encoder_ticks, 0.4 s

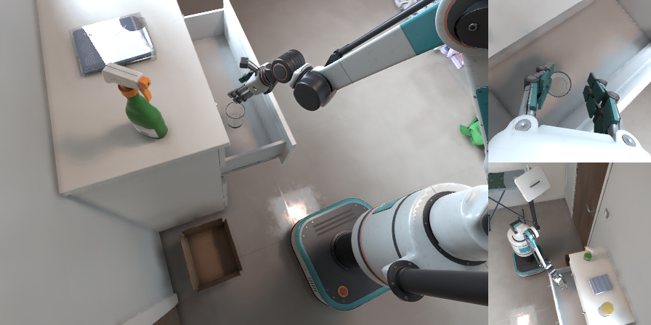R joints -22 53 154 10 56 -17, 706 318 753, 46 34 -82, 59 -80 0, 65. Torso joints 50. Camera 183 567 1525, 31 -18 -93, -39 -92 5
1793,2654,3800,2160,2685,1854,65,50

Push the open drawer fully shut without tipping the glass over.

1908,2630,3801,2347,2773,1506,43,50
